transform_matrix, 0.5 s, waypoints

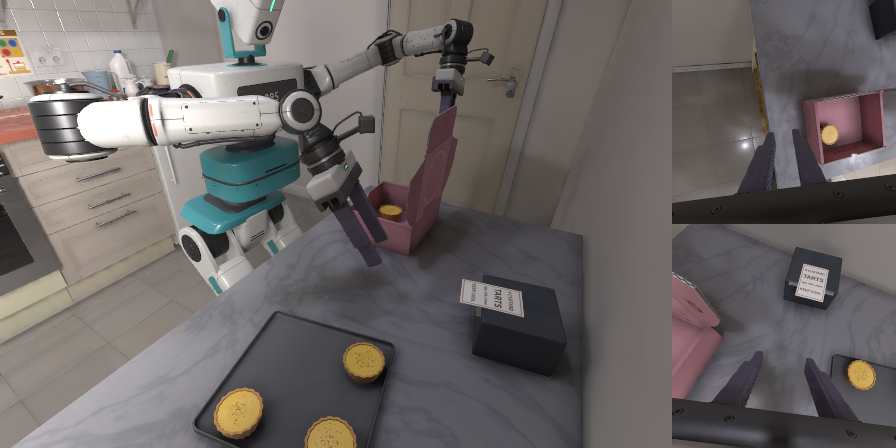R 576 -190 912, 47 19 -86, 36 -93 0, 65. L 510 278 985, 10 -25 -96, 7 -96 26, 27. Base. Camera 811 -626 1242, -52 70 -50, 81 59 -1
right matrix: 0.807 0.359 0.469 0.576 0.308 -0.933 0.185 -0.190 0.505 -0.005 -0.863 0.912; gripper: 0.065
left matrix: 0.992 0.066 0.104 0.510 0.090 -0.963 -0.254 0.278 0.084 0.262 -0.962 0.985; gripper: 0.027
base: 0.000 0.000 0.000

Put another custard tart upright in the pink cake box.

right matrix: 0.753 0.398 0.523 0.643 0.326 -0.917 0.228 -0.345 0.571 -0.001 -0.821 0.875
left matrix: 0.992 0.065 0.104 0.510 0.090 -0.963 -0.253 0.278 0.084 0.261 -0.962 0.986
